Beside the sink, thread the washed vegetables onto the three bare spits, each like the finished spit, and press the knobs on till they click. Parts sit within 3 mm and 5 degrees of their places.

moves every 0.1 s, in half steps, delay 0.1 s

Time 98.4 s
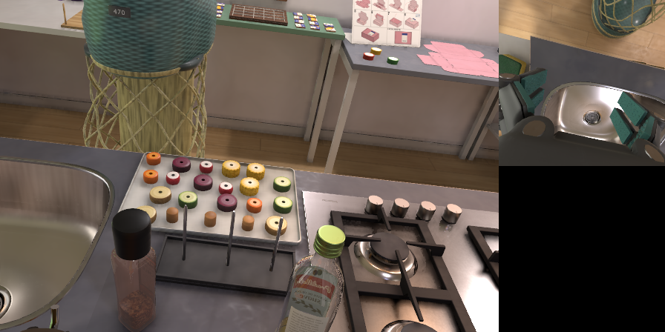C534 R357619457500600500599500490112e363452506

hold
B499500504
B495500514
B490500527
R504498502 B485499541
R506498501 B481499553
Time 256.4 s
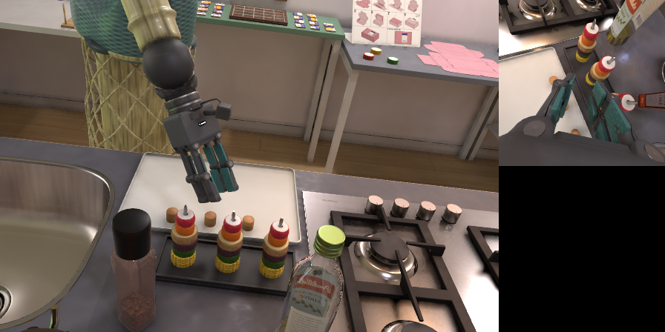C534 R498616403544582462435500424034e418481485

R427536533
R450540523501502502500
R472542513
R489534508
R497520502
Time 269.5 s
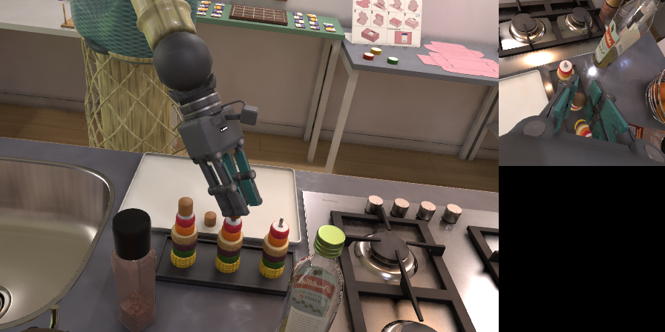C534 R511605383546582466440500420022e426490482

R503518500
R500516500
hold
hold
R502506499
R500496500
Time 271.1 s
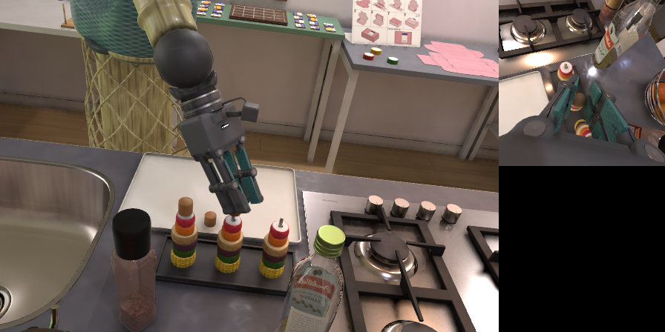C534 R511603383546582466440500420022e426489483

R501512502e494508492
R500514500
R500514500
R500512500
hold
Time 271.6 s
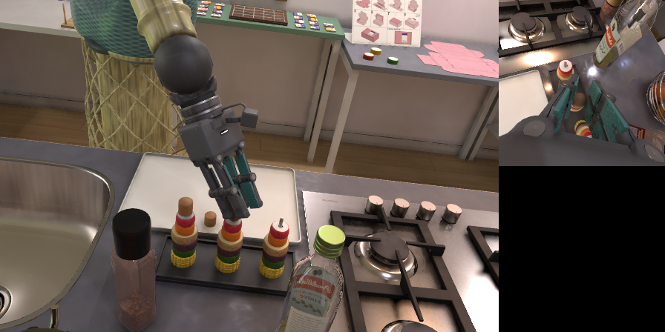C534 R511606382546582466440500420022e426491481

hold
R500504500500500500510
hold
hold
hold
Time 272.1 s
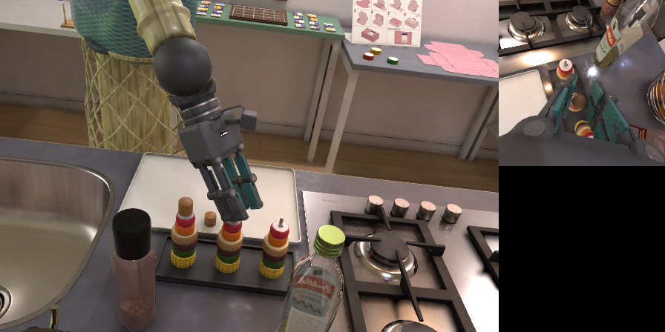C534 R511607382546582465440500420033e426491481

R501488502
R503474500
R503468498
R505472496
R505480496
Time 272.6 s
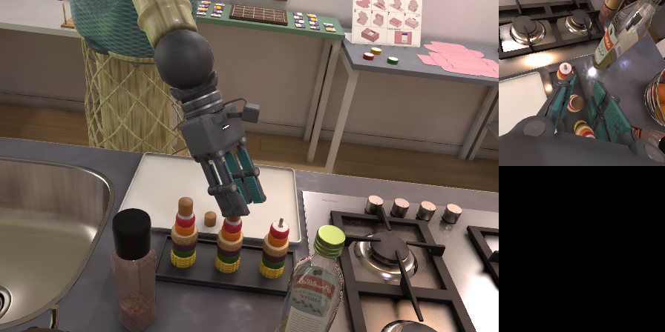C534 R511602382546582465440500420032e426489482

hold
R501498502
R501500502500500500468
R501498502
hold
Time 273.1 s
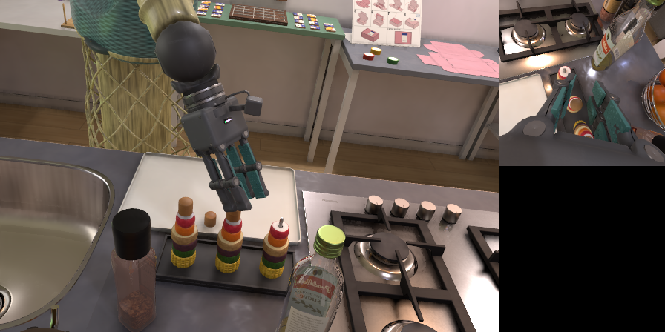C534 R512600382546582465440500420032e426488483

hold
hold
hold
R500502500
R501506502
R501512502
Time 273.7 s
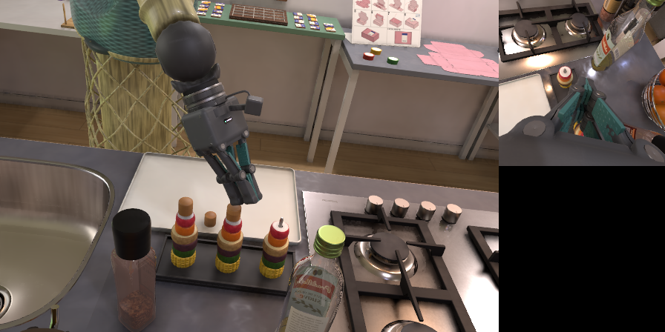C534 R512600382546582465440500420000e426488483

R502516499
R503518498
R503520498
R503524498
R503526498
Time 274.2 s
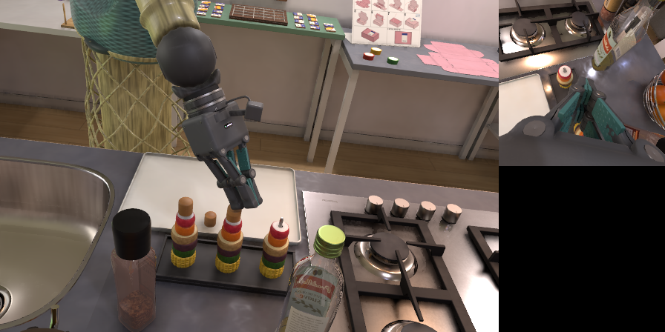C534 R512602381546581465440500420000e427490482

hold
hold
R500514500
R498502501
R497492502
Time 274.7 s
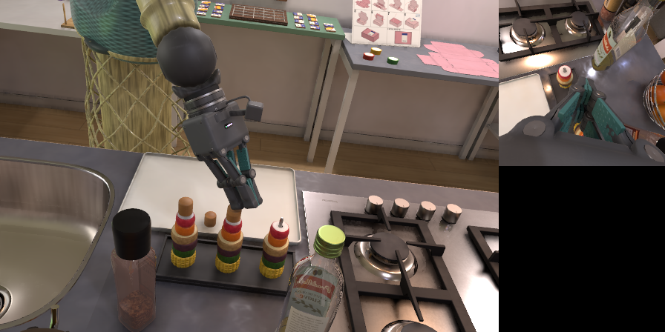C534 R512602381546581465440500420000e427490482

R497486502501500502527
R500486503
hold
R502500499
R499502498
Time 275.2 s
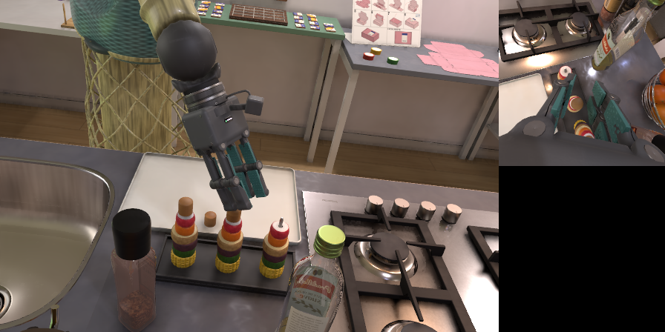C534 R512600382546582466440500420033e427488484

R497510502
R496520505
R498526504
R498526501
R498516501
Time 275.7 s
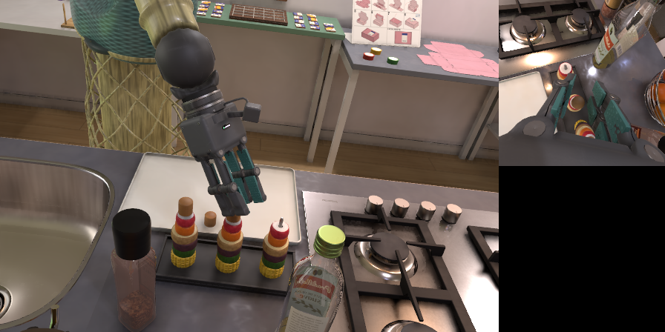C534 R511604382546582466440500420033e427490483

hold
R501498502
R501500502500500500481
hold
hold
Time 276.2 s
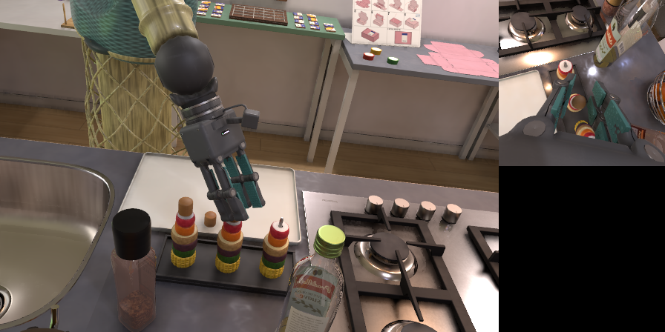C534 R511606382546582466440500420033e427491482

hold
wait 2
R500496500
hold
R500494500
hold
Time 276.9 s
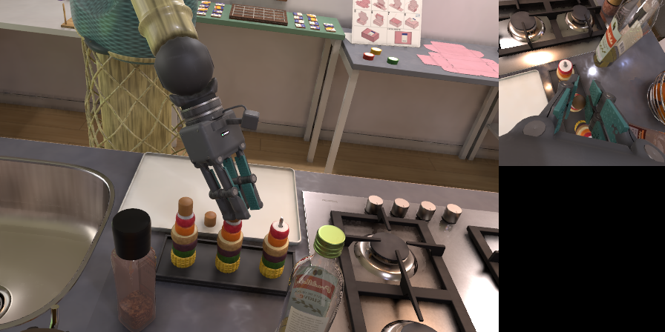C534 R511606382546582466440500420022e427491482

hold
R501494502499500498512
hold
hold
R500502500
R495498506
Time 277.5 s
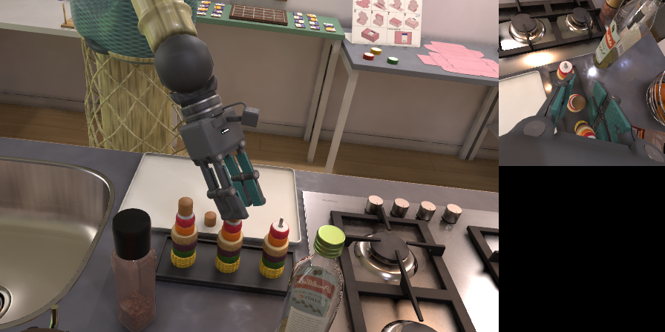C534 R511605382546582465440500420034e426490482

R484490519
R474488542
R468498567
R468524580
R473554581
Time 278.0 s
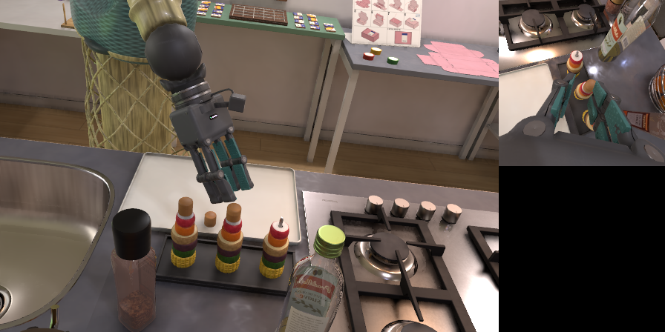C534 R505605393546581465440500420034e421483485

R479574571
R483578558
R489572546
R495560529
R497546512
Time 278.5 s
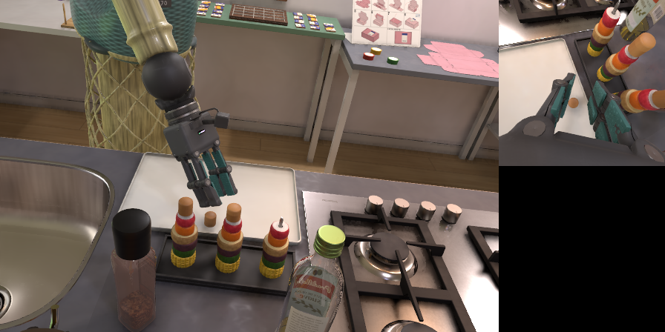C534 R500624409546582465440500420034e416485481

R499532506
R500518503
hold
hold
R503506500
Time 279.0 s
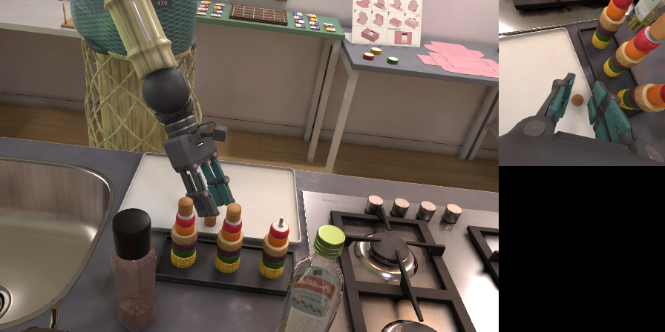C534 R500630410546582465440500420034e415490478

R503514500
R500522500
R500524500
R500520500
R500512500
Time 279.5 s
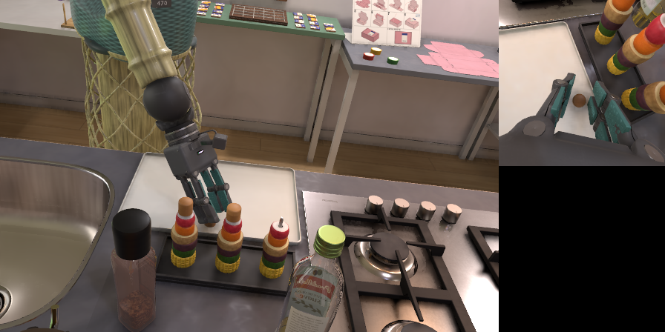C534 R500634410546582466440500420034e416493476

hold
hold
R500500500501500502480
hold
R501500502
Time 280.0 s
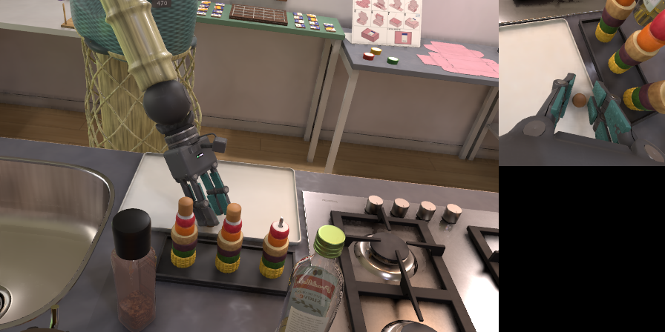C534 R500636410546582466440500420028e416494476

hold
hold
R500500500
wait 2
R505488496
R512472489
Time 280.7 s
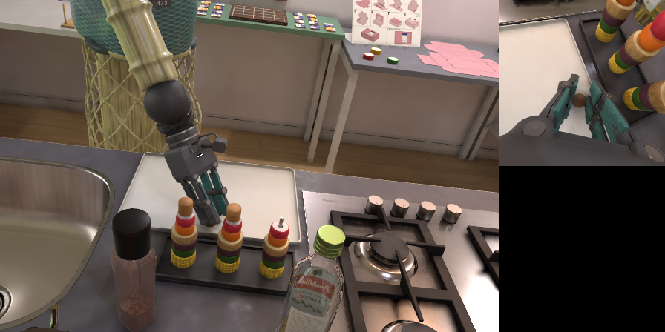C534 R500636410546582466440500420022e417494476

R529454475
R545440463
R553432455e541484527
R554430452e540490523
R553428450e542492523
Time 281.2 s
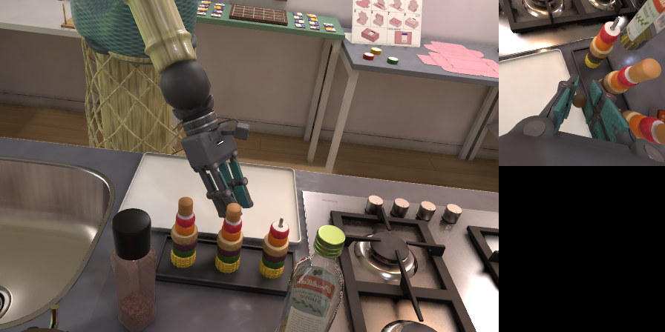C534 R511621401545582466440500420022e424490481

R551428451e542496523
R547436459497500500500e537500519
R541444464e531502514
R531454469e524504509
R525466476e519506506
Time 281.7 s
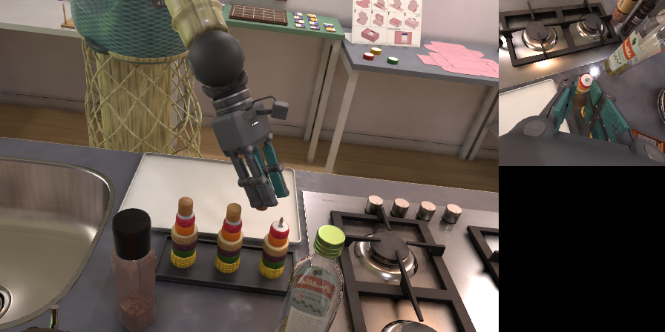C534 R523604390546582466440500420022e435489487

R516478485e512506503
R511486492e507504502
Re503502500
hold
hold
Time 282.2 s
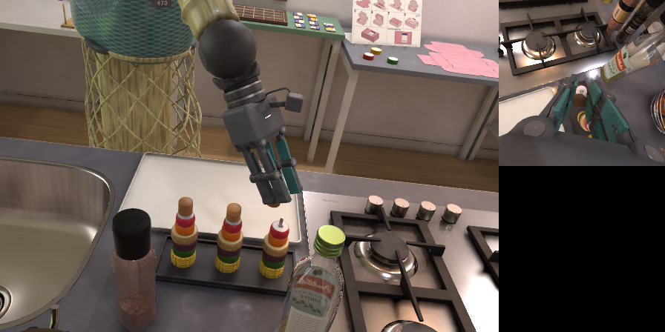C534 R526599387546582466440500420022e438490488

R508500491
R518500481
R519506478
R514508482
R509508488
